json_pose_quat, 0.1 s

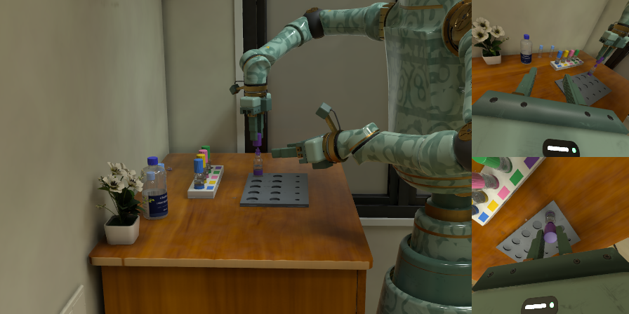R 454 -343 136, -1 0 -100, -58 -81 1, 24. L 440 72 191, 69 -69 -20, -71 -71 0, 52. Base. Camera 666 1384 520, -8 -96 -25, -100 9 -2
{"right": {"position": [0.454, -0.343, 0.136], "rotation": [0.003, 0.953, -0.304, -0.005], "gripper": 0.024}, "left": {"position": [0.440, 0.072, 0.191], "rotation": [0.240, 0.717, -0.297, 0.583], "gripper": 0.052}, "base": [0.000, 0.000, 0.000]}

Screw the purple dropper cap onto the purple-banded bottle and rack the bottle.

{"right": {"position": [0.454, -0.342, 0.135], "rotation": [0.003, 0.953, -0.304, -0.004], "gripper": 0.014}, "left": {"position": [0.440, 0.073, 0.190]}}
